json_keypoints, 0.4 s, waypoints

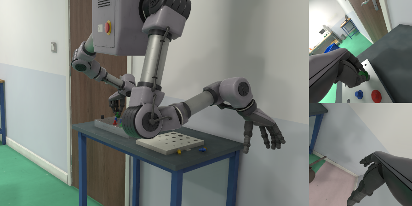R 335 -329 158, 1 -19 -98, 100 8 -1, 96, tips 15 -12 123, 26 105 124, 5 106 125, -16 106 122, -40 102 103. L 242 697 73, -1 3 -100, 26 -96 -3, 7, tips 15 -34 124, 21 -57 126, 5 -57 125, -12 -43 56, -28 -40 50. Base. Camera -479 -1144 500, 45 87 -18, 89 -46 3
{"right": {"points": [333.9, -306.0, 276.2, 277.0, -333.4, 158.8, 392.6, -323.7, 157.8], "thumb": [15.0, -12.1, 123.1], "index": [25.9, 105.4, 124.4], "middle": [5.0, 106.3, 125.3], "ring": [-16.1, 106.2, 121.7], "little": [-39.7, 102.0, 103.2]}, "left": {"points": [242.6, 694.0, 192.7, 245.5, 684.0, 72.3, 238.3, 710.4, 73.1], "thumb": [14.8, -34.4, 124.0], "index": [21.3, -56.8, 125.6], "middle": [5.0, -56.8, 124.9], "ring": [-11.8, -43.0, 55.6], "little": [-27.8, -40.3, 50.3]}, "base": [0.0, 0.0, 0.000]}

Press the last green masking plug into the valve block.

{"right": {"points": [334.0, -306.1, 276.2, 277.1, -333.6, 158.9, 392.6, -323.8, 157.9]}, "left": {"points": [243.3, 694.2, 182.7, 245.3, 687.7, 62.4, 240.0, 707.0, 63.0], "thumb": [17.7, -53.6, 117.0], "index": [20.3, -43.5, 120.4], "middle": [5.0, -49.6, 121.6], "ring": [-11.7, -43.1, 55.6], "little": [-27.6, -40.4, 50.3]}, "base": [0.0, 0.1, 0.000]}
